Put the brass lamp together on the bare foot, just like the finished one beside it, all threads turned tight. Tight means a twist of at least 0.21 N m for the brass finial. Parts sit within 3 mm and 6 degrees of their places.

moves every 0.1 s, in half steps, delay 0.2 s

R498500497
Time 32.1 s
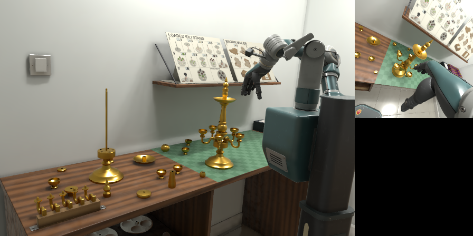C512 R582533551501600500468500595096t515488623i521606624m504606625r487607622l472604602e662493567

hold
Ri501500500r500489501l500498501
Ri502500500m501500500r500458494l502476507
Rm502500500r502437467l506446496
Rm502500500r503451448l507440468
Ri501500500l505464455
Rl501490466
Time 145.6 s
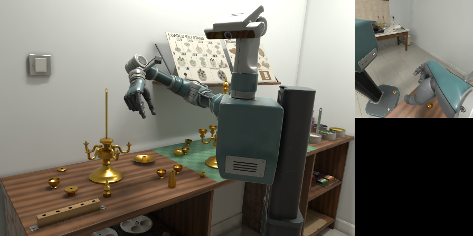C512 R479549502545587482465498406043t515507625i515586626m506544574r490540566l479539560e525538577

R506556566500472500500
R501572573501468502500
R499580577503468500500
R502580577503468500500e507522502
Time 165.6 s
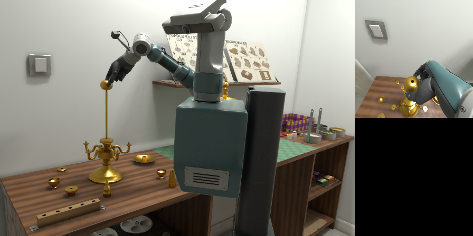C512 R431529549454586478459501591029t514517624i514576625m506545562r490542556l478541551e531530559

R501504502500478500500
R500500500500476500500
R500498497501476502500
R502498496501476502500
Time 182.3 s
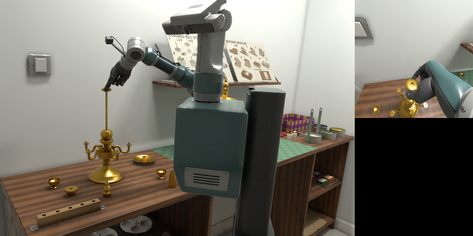C512 R431534550451587491480499598022t516520624i515568626m507545563r490543556l478542551e528528559

R499502498500476500500
R500504497500476500500
R502504496500476500500
R504504499500474500500
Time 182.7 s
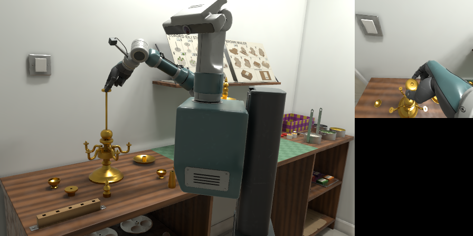C512 R431535550454587483463498593022t517520624i515568626m507545563r490543556l478542551e532532560

R504498502501474502500
R503498500501482502500
R502502499
R500520497
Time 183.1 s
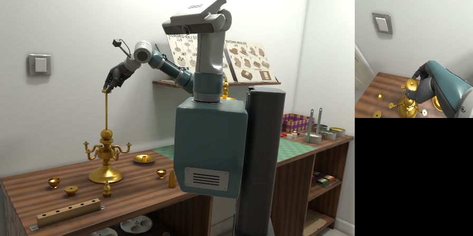C512 R431536550457587475447498585022t517520624i515568626m507545563r490543556l478542551e535535560

R500546497
R502572499
R502588499
R502598499
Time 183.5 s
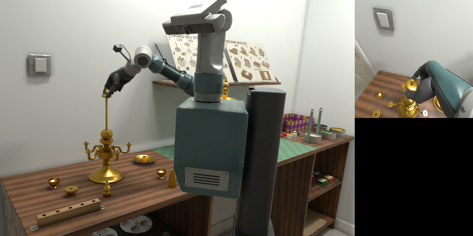C512 R431543550458587475446498584022t517520624i515568626m507545563r490543556l478542551e537538560

R502598499
R502598499
R502592499t499520495i503481494
R502566499
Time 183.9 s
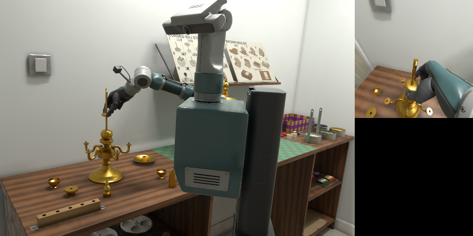C512 R431563550458587475446498584022t517520624i515568626m507545563r490543556l478542551e543544559

R502536499e508514497
R503512498
hold
hold
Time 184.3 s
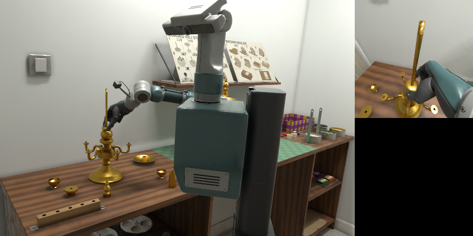C512 R431576550457587475446498584022t516519624i515567625m507545563r490543556l478542551e546547559

Rt500516497i502486496
Rt500505499i500495499
R502498499t500499500i500501500
Rt500499500i500501500
Rt499499500i500502500
R500498497500500500500t499498500i500502500
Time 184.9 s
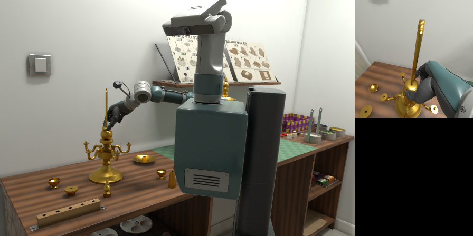C512 R431576550458587475446498584025t517517624i515569626m507545563r490543556l478542551e546548559

Rt499495500i500507500m500499502r500499501l500499501
Rt499492500i500511500m500499506r500497503l500500503
Rt499495500m500498507r500498506l501498505
Rt499500500m500499507r500499504l501499503
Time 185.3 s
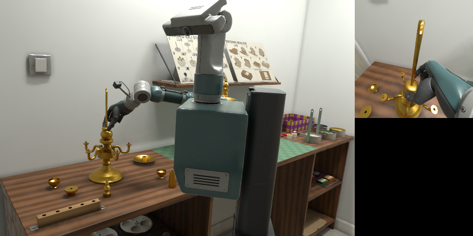C512 R431576550458587475446498584031t516514624i515575626m507544564r490542557l478541552e545548559

Rm500500505r500500503l501498503
R503496498m500501504r500500502l501499503
R507494499r500500502
R522486508r500500502l500500502
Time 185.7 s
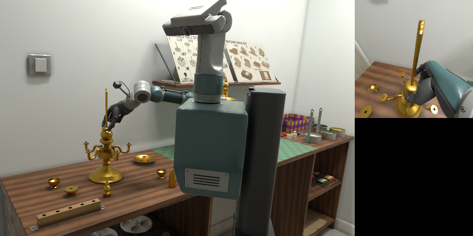C512 R431576550458587475446498584036t515512624i515581626m507543573r490540562l479539557e545548559

R534478517r500500502
R538474519r500500502l500500501
R534476517e525526490
R519486508
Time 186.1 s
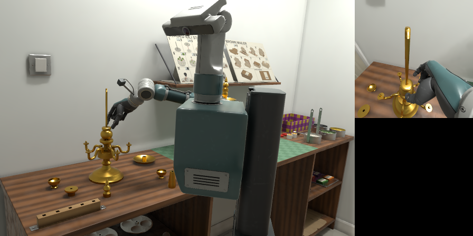C512 R435572553458587475446498584036t515512624i515581626m507544574r490540565l478539559e549550558

hold
R500500497
hold
hold
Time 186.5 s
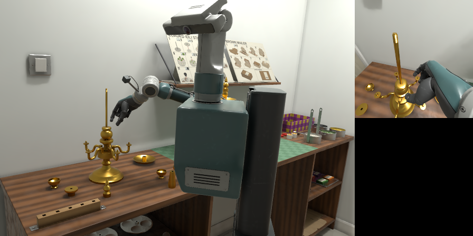C512 R439570555458587474446498584036t515512624i515581626m507544574r490540566l479539559e552553556

hold
Ri500501500m500500501
Rt500495501i502507501m499501512
Rt500486501i505515501m498514535
Rt500480499i506520499m499537546
Rt500482498i506513499m501557535
Ri504508498m502545515
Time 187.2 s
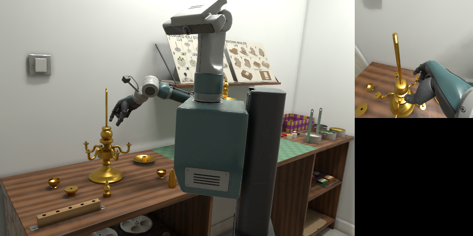C512 R439570555458587474446498584047t515506625i517590627m505545591r490540566l479539559e552553556

Ri502504499m501527501
hold
Rm500504499
R511504501500500497500t500510501i500495501m500494500
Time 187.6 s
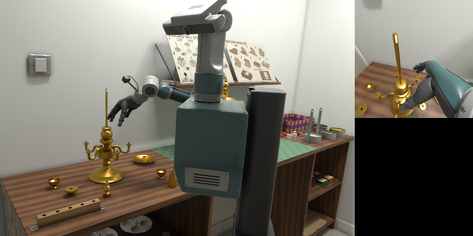C512 R439570555458587474446498584096t515488623i524605625m506603626r490540566l479539559e552553556

R527514512504496492500t500516501i500490501m500488500
R544532521510492487500t500515501i500489500m500488500
R558554526514490482500t500513500i500493499m500488500
R565570525517488479500t500507500i500492499m500488500e549536475
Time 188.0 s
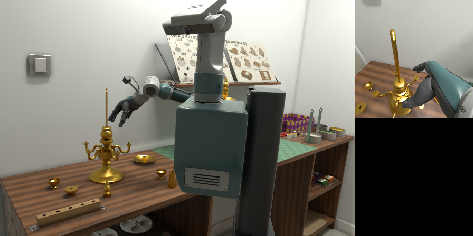C512 R441572556460588475445499584087t515497624i523599626m506599625r490540566l479539559e554554556

R567578521518486478500i500499500m500499500e549534472
R566580517518486478500t500510500i500496500m500498500r500501499l500500499e551526470
R569580510519486475500t500501500i500496500m500497500r500501500l501500500e549518472
R573574506521486476500r500500501e548518467
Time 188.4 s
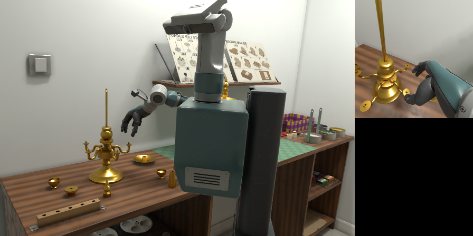C512 R454585562475595482438498578064t515509624i523589625m506587625r490540566l479539559e563561551

R576570504524486476500t500499500i500499500m500499500r500500501
R584562503524484476500t500498500i500498500m500499500
R592552501523484477500t500499500e566504448
R596540503522486480500e571504439
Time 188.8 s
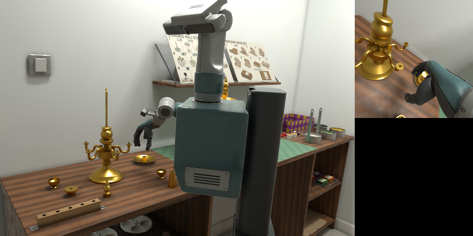C512 R470602564494600495430499571058t515511624i523585625m506584625r490540566l479539559e574564544

R601532505519490482500e573502430
R600526511516490485500e571486429
R595524514514492489500e565450437
R577522514513494490500e548430457
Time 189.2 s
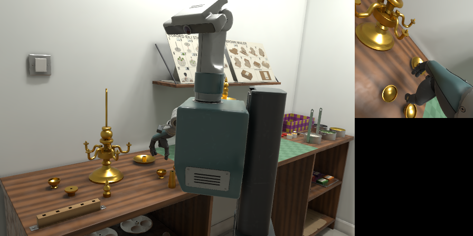C512 R491611566508599511423499563058t515511624i523584625m506584625r490540566l479539559e588565532

R547518509508496494500e524436481
R522514506505498496500e509452498
R507510502e499470506
R502506499502498499500e497484505
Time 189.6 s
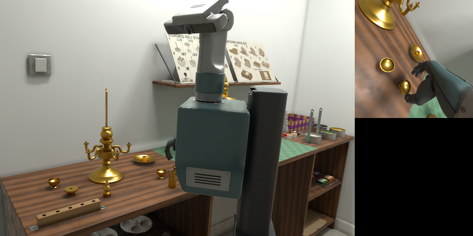C512 R508616569514597520420500559058t515511624i523584625m506584625r490540566l479539559e599553522

hold
hold
hold
hold
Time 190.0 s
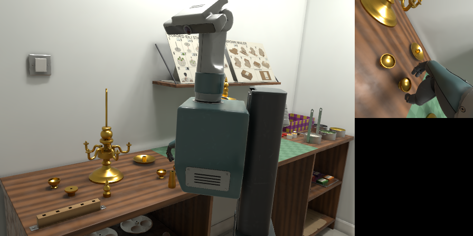C512 R509617569515597521419500558058t515511624i523584625m506584625r490540566l479539559e599549522

hold
R494500499
R493500501
hold
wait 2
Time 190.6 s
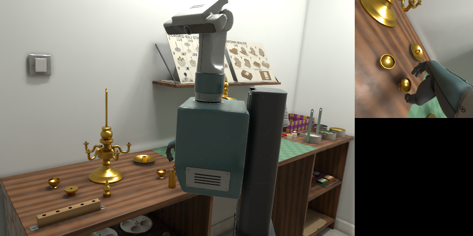C512 R509617569515597521419500558058t515511624i523584625m506584625r490540566l479539559e599549523

R499512498
R499526498t500503500i500497500m500497500e496498508
R499532498i500499500m500498500e491498512
R499528498t501510499i500495500m500495499r500500498l500500499e493490513
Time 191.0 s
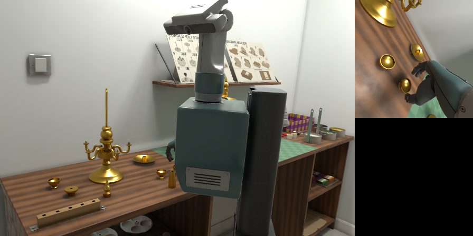C512 R509618569515597521419500558058t515511624i523584625m506584625r490540566l479539559e599550523

R498520497t500501500i500499500m500499500r500499500l499500500e490492513
R498512497t500508499i500495499m500495499r500500499l500500499e493490511
R499506498t500497500i500499500m500500501r500500501l500500501e495494507
hold
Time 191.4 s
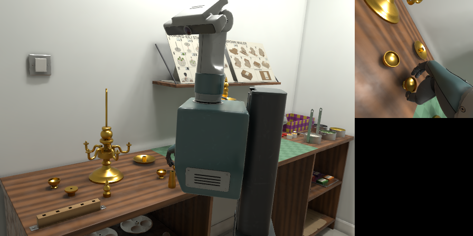C512 R509624569515597521419500558048t515517624i523580625m506579625r490540565l479539559e597548525

Rm500502500
Rt500502500i500497500m500497499
Rt500505501i500495500m500495500
Ri500495500
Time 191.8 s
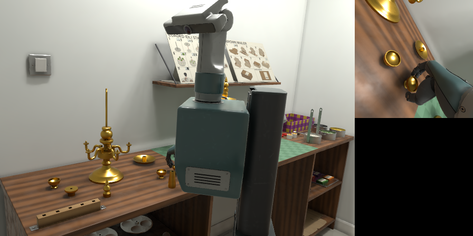C512 R509625569515597521419500558050t515515624i523579625m506579626r490540566l479539560e597548526

Rt500504500i500495500m500495500
Rt500500499i501500500m500499500
Rt500508499i500497500m500496499r500500499l500500499
Rt501517497i499493499m500493498r500500497l501500497
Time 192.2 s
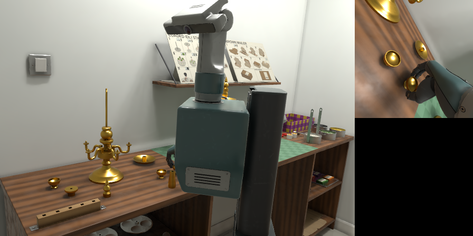C512 R509625569515597521419500558041t515518625i523574625m506575626r490540566l479539560e597548526

Rt501523495i499490498m500490497
R499498498t501521495r500500497l501501497
R498488497t501521495i499488497m500488496r500500497l501501497
R498476497r500500497
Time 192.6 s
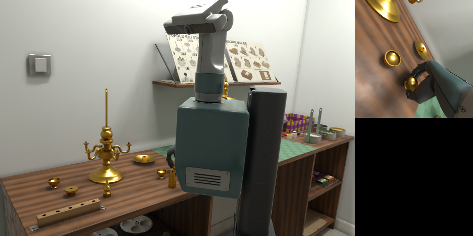C512 R509625569515597521419500558038t516521624i524573626m506574625r490540564l479539557e597548526

R499464498r500500497l500500498
R500458497499500498500
R498464497t501522495i498490498r500501497l500500498
R498474497
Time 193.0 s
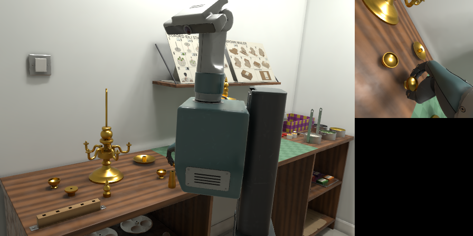C512 R509620569515597521419500558038t516521624i524572625m506574625r490540560l479540554e597545525

R499484498
R499490498r500501499l500501499
hold
hold
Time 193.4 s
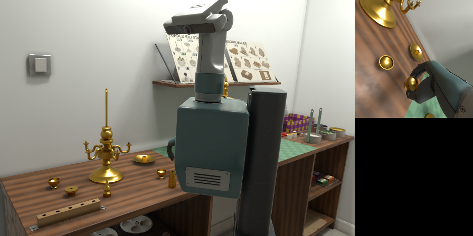C512 R509615569516597521419500559038t516521624i524572625m506574625r490541557l479540552e597541525

Rr499501499l500501499
hold
R494498499
R479488499
R460474501500498500500e477508529
R434462503500494500500
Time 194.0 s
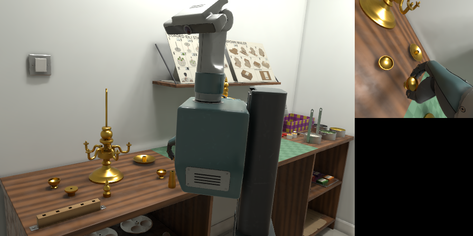C512 R509614569515597521419500559038t516521624i524572625m506574625r490542556l478542551e597541525

R414456507500490500500
R403454510500488500500
R403452513498486501500e430506563
R406448516500484503500e432508553
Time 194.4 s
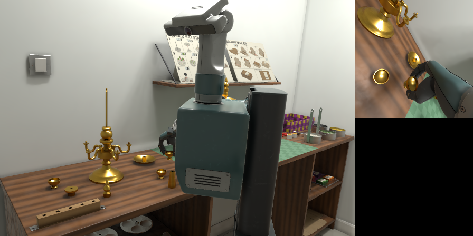C512 R496607571514597521417500555038t516521624i524572625m506574625r490542556l478542551e590541534

R407446517500484503500e431506549
R408448516501484502500e425506546
R407448514501482502500
R406450513500480503500
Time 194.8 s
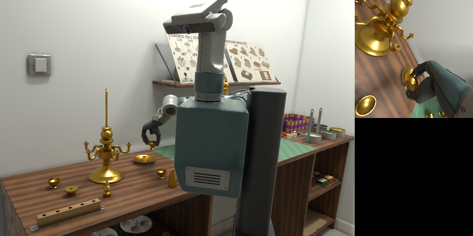C512 R476597574511597522411500546038t516521624i524572625m506574625r490542556l478542551e575542546

R405454511498480501500
R402460505500482500500
R402466501501482502500
R405478496500484503500
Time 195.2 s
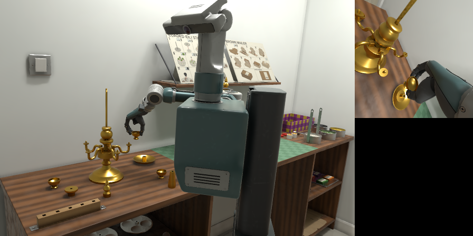C512 R456587578508597522406500533038t516521624i524572625m506574625r490542556l478542551e558542555

R411486491500486503500
R437496488
R463502488501496502500
R485504491
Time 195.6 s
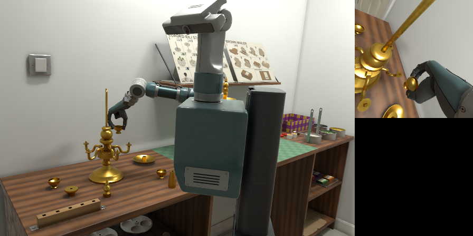C512 R435582578505597522402500522038t516521624i524572625m506574625r490542556l478542551e539543560

R498502494
R502500496
hold
hold
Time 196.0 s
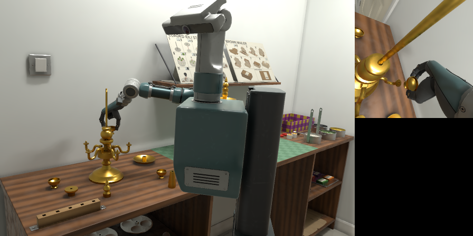C512 R430583577504597523402499520038t516521624i524572625m506574625r490542556l478542551e534543560

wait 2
R505498496
hold
R505496496t500522495i499490498m500489497r500501499
hold
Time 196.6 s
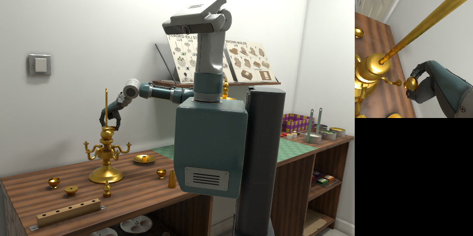C512 R430583576504597523402499520038t516521624i524572625m506574625r490542556l478542551e535543560

hold
R500502487497500500500
R497504477496500498500
R497504477496498498500
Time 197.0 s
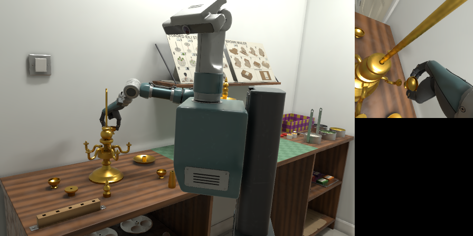C512 R430583576504597523402499520038t515521624i524572625m506574625r490543556l478542551e535543560

R496502482496498498500
R499502488497500500500
hold
R502504499
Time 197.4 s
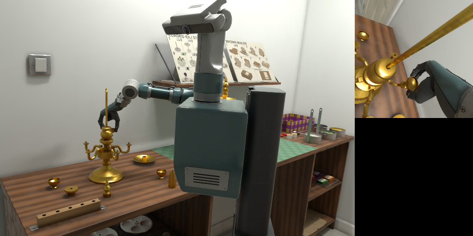C512 R429584572505598519402501519038t515521624i524572625m506574625r490543556l478542551e534543560

R501506502
R501508502
R501506502
R502506499
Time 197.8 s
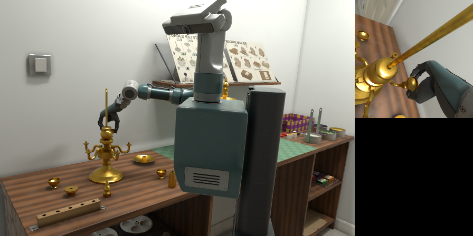C512 R429586573505598519402501520038t515521624i524572625m506574625r490543556l478542551e534543560

R502504496
hold
R502500496
hold
